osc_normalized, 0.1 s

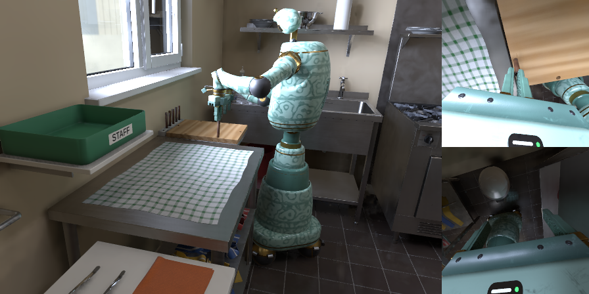R 465 -242 901, 0 0 -100, 0 -100 0, 110. L 374 348 997, 3 -1 -100, -42 -91 0, 8. Base. Camera -38 1885 1413, 23 -91 -34, -97 -26 3

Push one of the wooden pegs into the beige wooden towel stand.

[0.000, 0.000, 0.000, 0.000, 0.000, 0.000, -1.00, -0.003, -0.004, -0.012, 0.000, 0.000, 0.000, 0.35, 0.000, 0.000, 0.000]
